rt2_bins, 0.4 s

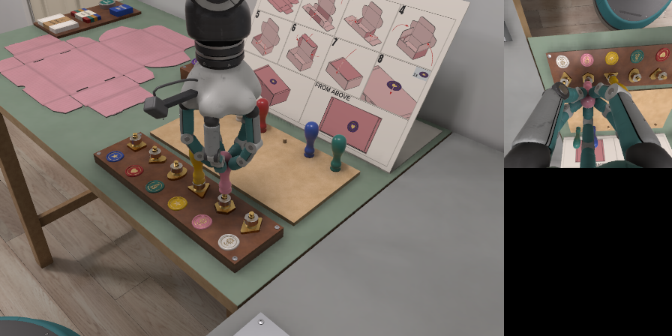R 516 -256 116, 0 0 -100, 70 71 0, 17, tips 0 -16 146, 15 -5 146, 9 14 146, -10 14 146, -16 -5 145. Camera 248 -753 527, 43 67 -61, 85 -53 1

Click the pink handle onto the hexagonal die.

0 128 128 121 129 131 128 232 128 128 128 128 128 128 128 128 128 128 128 128 128 128 128
